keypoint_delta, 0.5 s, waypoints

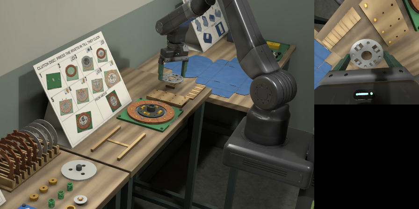R 126 882 2020, -2 100 -4, -87 -3 -49, 100. Base. Camera 939, 3 45 89, 100 -7 0

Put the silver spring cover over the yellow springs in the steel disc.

R438489305493496506512503513 B500500500
